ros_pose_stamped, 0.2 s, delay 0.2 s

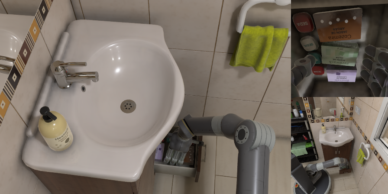R 629 -218 138, 17 11 -98, -63 77 -2, 101, tips 0 -63 176, 30 60 178, 0 61 178, -30 61 178. Camera 94 256 1709, 46 -29 -84, -59 -80 -5
pose: {position: {x: 0.6290, y: -0.2180, z: 0.1383}, orientation: {x: -0.336, y: 0.936, z: 0.025, w: 0.101}}
gripper: {position: 0.1006}
thumb: {thumb_x: 0.0000, thumb_y: -0.0632, thumb_z: 0.1760}
index: {index_x: 0.0303, index_y: 0.0604, index_z: 0.1782}
middle: {middle_x: 0.0000, middle_y: 0.0608, middle_z: 0.1781}
ring: {ring_x: -0.0303, ring_y: 0.0609, ring_z: 0.1783}

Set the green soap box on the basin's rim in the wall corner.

pose: {position: {x: 0.6340, y: -0.2140, z: 0.1068}, orientation: {x: -0.332, y: 0.937, z: 0.020, w: 0.102}}
gripper: {position: 0.1012}
thumb: {thumb_x: 0.0000, thumb_y: -0.0635, thumb_z: 0.1760}
index: {index_x: 0.0303, index_y: 0.0604, index_z: 0.1783}
middle: {middle_x: 0.0000, middle_y: 0.0611, middle_z: 0.1780}
ring: {ring_x: -0.0303, ring_y: 0.0608, ring_z: 0.1781}
